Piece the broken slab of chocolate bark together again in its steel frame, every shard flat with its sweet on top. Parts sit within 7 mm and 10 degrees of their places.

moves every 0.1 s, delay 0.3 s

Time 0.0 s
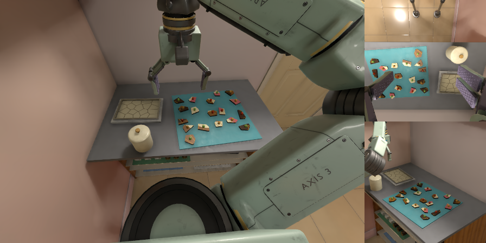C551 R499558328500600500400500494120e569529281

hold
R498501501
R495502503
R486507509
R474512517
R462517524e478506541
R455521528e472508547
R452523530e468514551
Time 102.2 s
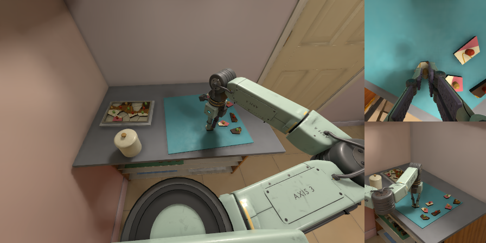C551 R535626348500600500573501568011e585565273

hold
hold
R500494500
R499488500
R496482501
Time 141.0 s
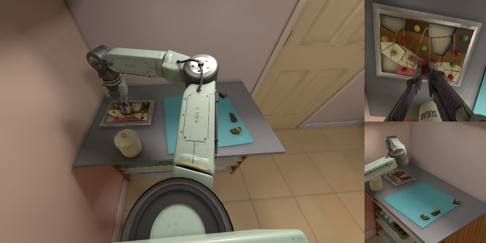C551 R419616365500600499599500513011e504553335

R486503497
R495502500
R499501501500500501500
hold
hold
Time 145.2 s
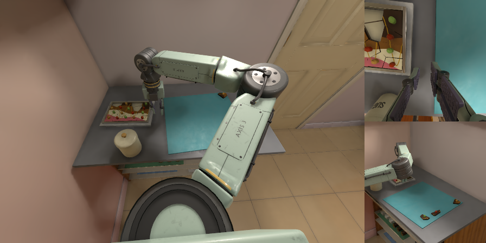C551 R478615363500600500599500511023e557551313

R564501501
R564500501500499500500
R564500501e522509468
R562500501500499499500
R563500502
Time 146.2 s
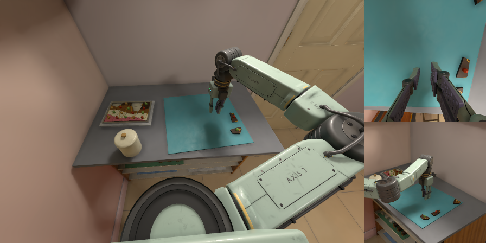C551 R547615364500600500599500514023e581557279

R522508501
R509505501
hold
hold
hold
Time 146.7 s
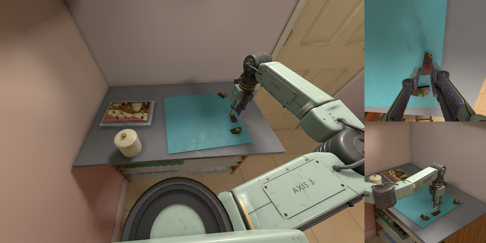C551 R569620364500600499599500515023e583560275

hold
R499505500
R499509500
R499512500
R500512500500500500496
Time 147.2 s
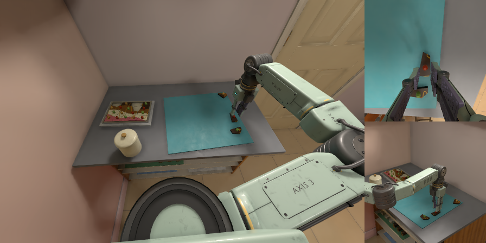C551 R569620364500600500599500515023e583560275

R500509500
R500505500
hold
hold
R500500500500500500490
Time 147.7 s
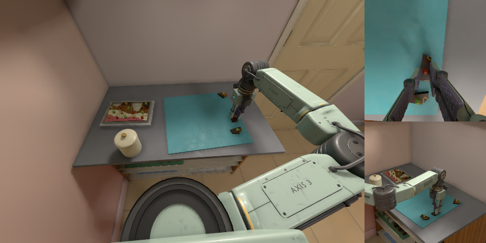C551 R569625364500600500599500515019e584563275

hold
hold
hold
hold
R500500500500500500497
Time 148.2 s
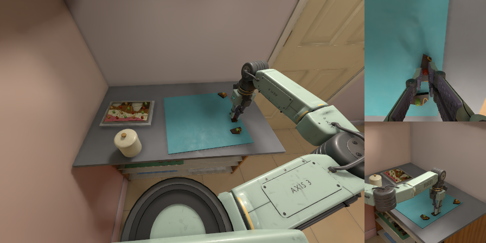C551 R569626364500600500599500515011e584563275

hold
hold
R500494500
R500488500
R496482501501501500500
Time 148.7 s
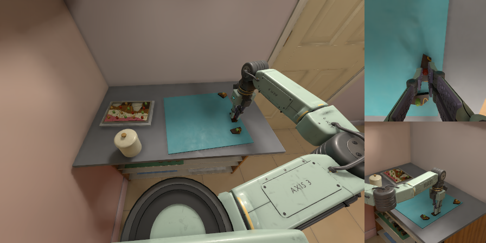C551 R569626364500600500599500515011e584563275

R490480502500503501500
R475481504500508500500
R460486507500513500500
R447493510500517500500
R440497512500519500500
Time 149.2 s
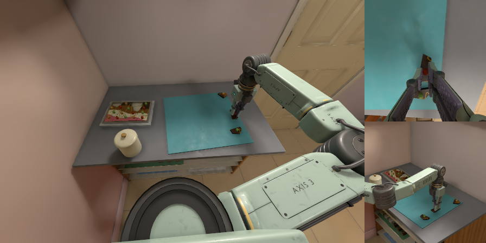C551 R566618365500600500599500511011e582558277

R437500511500520500500
R438500511500520501500e482496532
R438500511500520501500e479496533
R438500511500520501500e475494534
R437500511500521500500e471495536
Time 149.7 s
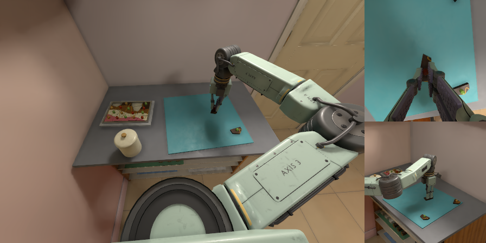C551 R535615371501600500597499478011e574553292

R437500512500521500500
R438500512500521501500
R439500511501520501500
R438500511501520500500
R437500512500521500500
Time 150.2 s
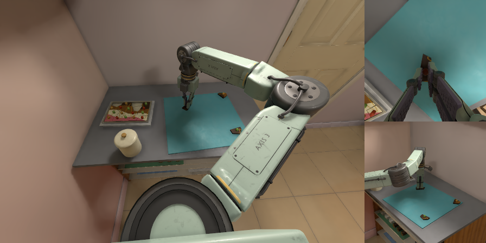C551 R500615377501600499582499443011e558551311

R438499512500521501500
R438500511501520501500
R438501511501520500500
R438502511501520500500
R445504510501518501500
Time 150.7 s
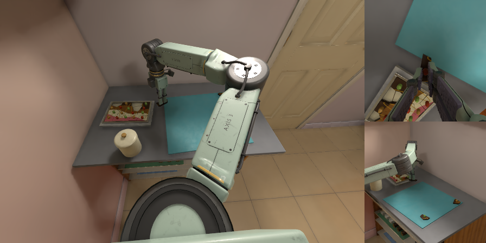C551 R466615384500600499554499416011e533549327

R455505509500515501500
R470504506500510500500
R485504503501505500500
R497502502
hold
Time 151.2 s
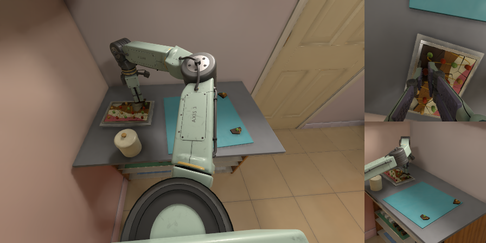C551 R436617389501600499523499403011e507552334

R500500500
hold
R500500500
R500503500
R500507500
R501510500
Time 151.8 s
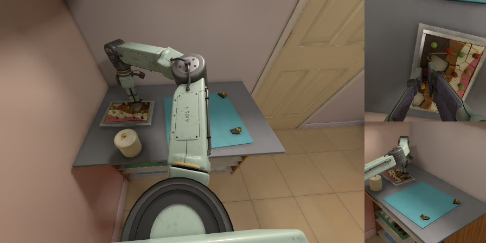C551 R435617390500600500522500402011e507552335

R500510500
R500508500
R500507500
R500505500
R500503500
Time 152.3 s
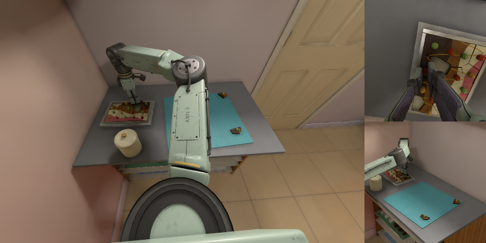C551 R435622390500600500522500402011e507554335

hold
R500501500
hold
hold
R500500500500500500508
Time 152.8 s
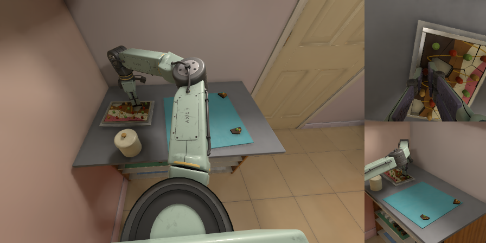C551 R435624390500600500522500402011e507555335

hold
hold
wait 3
R500500500500500500504
hold
R500498500500500500487
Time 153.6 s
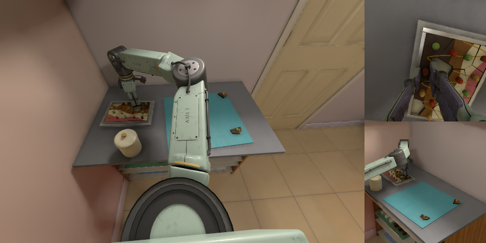C551 R435624390500600500522500402019e507555335

R500494500
R502488500500499500500
R506483501500497500500
R517482503500490500514
R531486506500480500500
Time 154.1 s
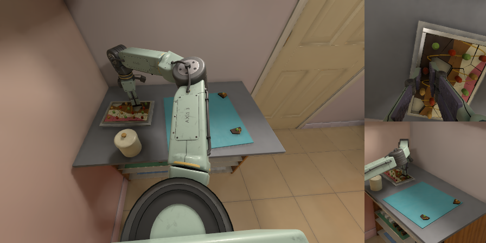C551 R436620390500600500523500403008e507554335

R545492508500471500500
R556497510500464500500
R560499511500461500500
R560500511500460499500
R559500510500461499500
